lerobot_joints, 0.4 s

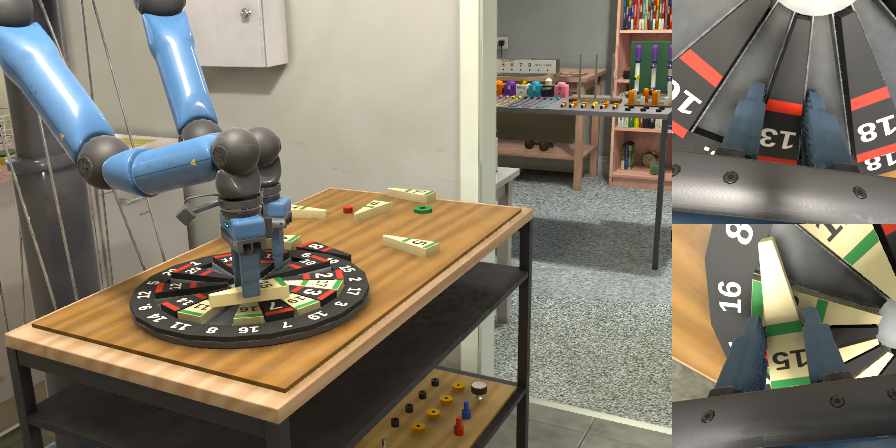R joints 4 36 69 0 -105 -58, 640 -259 87, 0 0 -100, -81 59 0, 32. L joints -30 28 76 0 -103 139, 529 -49 46, 0 0 -100, -95 -31 0, 33. Torso joints 750. Base. Camera 1438 -1265 569, -50 81 -29, 86 51 -5
{"right_j1.pos": 4.4, "right_j2.pos": 36.5, "right_j3.pos": 68.6, "right_j4.pos": -0.1, "right_j5.pos": -104.9, "right_j6.pos": -58.1, "right_grip.pos": 34, "left_j1.pos": -30.5, "left_j2.pos": 28.0, "left_j3.pos": 75.5, "left_j4.pos": 0.2, "left_j5.pos": -103.4, "left_j6.pos": 138.7, "left_grip.pos": 35, "t1.pos": 749.9, "forward.pos": 0.0, "left.pos": 0.0, "turn_left.pos": 0.0}

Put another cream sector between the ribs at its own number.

{"right_j1.pos": 4.1, "right_j2.pos": 36.3, "right_j3.pos": 69.0, "right_j4.pos": -0.1, "right_j5.pos": -105.2, "right_j6.pos": -57.7, "right_grip.pos": 28, "left_j1.pos": -30.5, "left_j2.pos": 28.0, "left_j3.pos": 76.8, "left_j4.pos": 0.1, "left_j5.pos": -104.7, "left_j6.pos": 138.6, "left_grip.pos": 51, "t1.pos": 750.0, "forward.pos": 0.0, "left.pos": 0.0, "turn_left.pos": 0.0}
